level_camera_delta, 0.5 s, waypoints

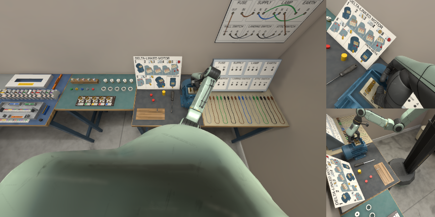R 238 713 585, 0 100 -7, -15 7 99, 4, tips 22 39 129, 24 73 130, 8 53 89, -14 48 79. Base. Camera 914, 0 88 48, 100 0 0

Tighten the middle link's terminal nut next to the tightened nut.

R509502502504446500499t500500500i500500500m500500500r500500500 B500500500
